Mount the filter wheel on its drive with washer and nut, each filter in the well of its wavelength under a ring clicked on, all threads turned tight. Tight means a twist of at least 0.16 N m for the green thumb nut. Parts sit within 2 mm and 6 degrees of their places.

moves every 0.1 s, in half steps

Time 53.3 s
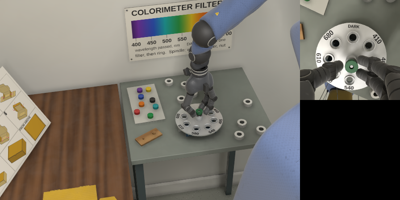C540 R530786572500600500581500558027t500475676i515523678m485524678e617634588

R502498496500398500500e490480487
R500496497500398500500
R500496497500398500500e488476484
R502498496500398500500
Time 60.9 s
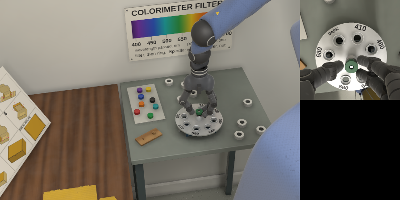C540 R530786573500600500600500502026t500475676i515523678m485524678e620641592

R500498494501400501500e493480487
R500496497501398501500
R500498497500398500500
R500496497500398500500e489480486
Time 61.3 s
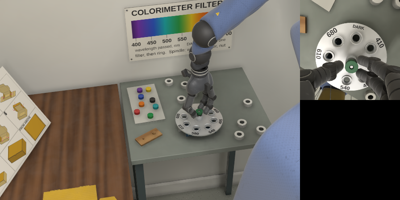C540 R530786572500600500573500568026t500475676i515523678m485524678e618636589

R502498496500398500500
R502496496500398500500
R502498496500400500500e488480484
R500498497500400500500
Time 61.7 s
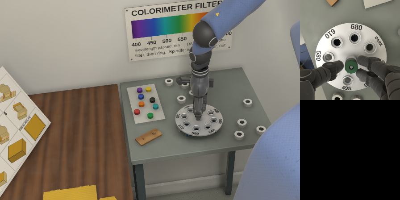C540 R530786572500600500509500600026t500475676i515523678m485524678e616631585

R500498497500424500500
R500496497500462500500
hold
hold
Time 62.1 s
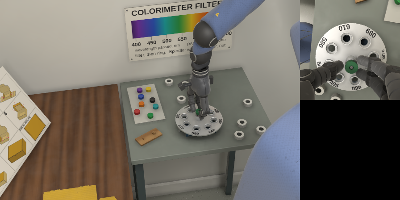C540 R531786572500600500474500596026t500475676i515523678m485524678e615629584

Rm500499499
R500498497500504500500t500504500i500496500m500494499
R500498497500508500500m500495500
R497498497501510499500t500504500i500496500
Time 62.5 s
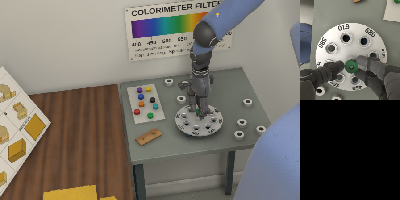C540 R531786572500600499477500597020t500478676i515521678m485520678e615629584

R497498497501516499500t500504500i500496500m500501500
R497498497500546500500t500499500i500495500e523544533
R497498497501580501500t500501500i500499500m500498500
R499500499500598500500t500503499i500499499m500494499
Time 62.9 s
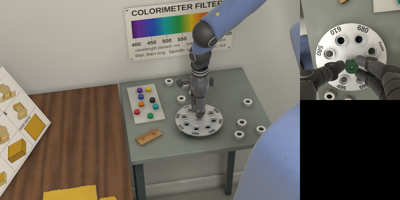C540 R530786572500600500509500600019t500479677i515518678m485521678e618635588

R497498497500602500500t500507497i500497498m500493498
R497498497500602500500t500509497i500495498m500493498
R499498499500602500500e511526514
R499498499500602500500i500494498
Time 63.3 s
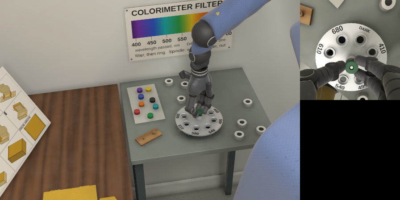C540 R530786573500600500573500568016t500480676i515518677m485519678e620641592

R500498497500600500500
R500498497500602500500e509528516
R500498497500602500500
R500498497501602499500
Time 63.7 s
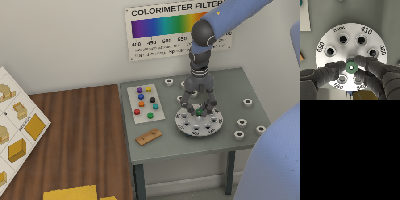C540 R530786573500600500600500502016t500480676i515518677m485519678e622646595

R500498497500602500500e508526512
R500498497500600500500
R500498497500602500500
R500498497500602500500e510526513
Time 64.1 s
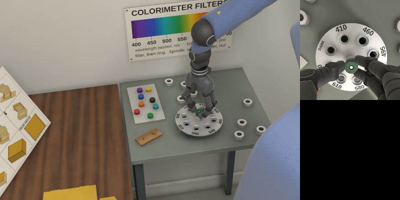C540 R530786574500600500576500434016t500480676i515517677m485519678e624651597

R500498494500602500500
R500498494500600500500
R500498494500600500500e510524510
R499498496500602500500i500496499
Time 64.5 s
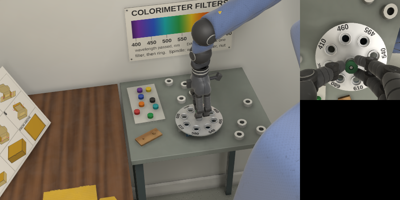C540 R531786574500600500512500401016t500480676i515517677m485519678e626655599

R499498496500600500500e504510504
R499498496500598500500e501504501
R499498496500594500500
R499498496500596500500e507518507
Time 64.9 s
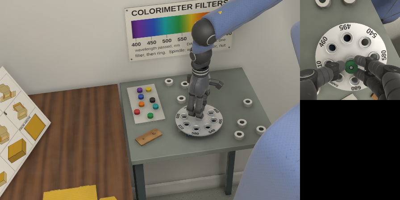C540 R531786573500600500445500417016t500480676i515517678m485519678e627657600

R499498496500598500500
R499498496500600500500e505524509
R497498494500602500500
R497498494500602500500e508522509
